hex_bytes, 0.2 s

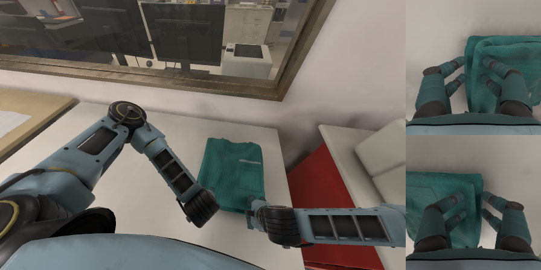R 192 579 107, 6 95 29, -18 30 -94, 26, tips 19 -22 131, 19 21 131, -19 21 131, -19 -21 131. L 10 579 143, 6 95 29, 19 -30 94, 26, tips 18 22 131, 19 -20 130, -19 -21 131, -19 21 130. Base. Head 15 50. Camera 659, 0 77 64, 100 0 0

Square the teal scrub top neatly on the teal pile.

7FC7F17DF7C7801802B2480080D8038007CE8058007CD80980082B8028028047D78377FA7FEB107F57FF8038008338018008268018007E87FA800800800800800
